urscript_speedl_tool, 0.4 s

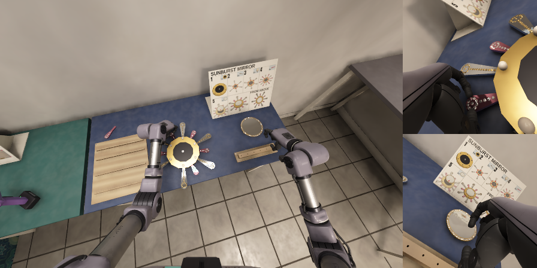R 350 652 251, -4 99 13, -25 -13 96, 20, tips 16 22 108, 23 71 109, 5 43 74, -11 40 66, -27 38 60. L -193 783 353, -3 100 0, -59 -1 -81, 12, tips 16 -27 109, 22 -63 110, 5 -45 63, -12 -43 55, -28 -40 51. Base. Head 0 66. Camera 786, 0 91 41, 100 0 0

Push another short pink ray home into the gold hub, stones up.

speedl(in_tool([0.000, 0.000, 0.000, 0.00, 0.00, 0.00]), a=5) # right
rq_move(201) # right
set_thumb([0.000, 0.000, 0.000]) # right
set_index([0.000, 0.000, 0.000]) # right
set_middle([0.000, 0.000, 0.000]) # right
set_ring([0.000, 0.000, 0.000]) # right
set_little([0.000, 0.000, 0.000]) # right
speedl(in_tool([0.000, 0.000, 0.000, 0.00, 0.00, 0.00]), a=5) # left
rq_move(218) # left
set_thumb([-0.011, 0.050, 0.023]) # left
set_index([0.003, -0.043, 0.024]) # left
set_middle([0.000, 0.000, 0.000]) # left
set_ring([0.000, 0.000, 0.000]) # left
set_little([0.000, 0.000, 0.000]) # left
set_base([0.000, 0.000, 0.000])
set_head([0.00, 0.00])
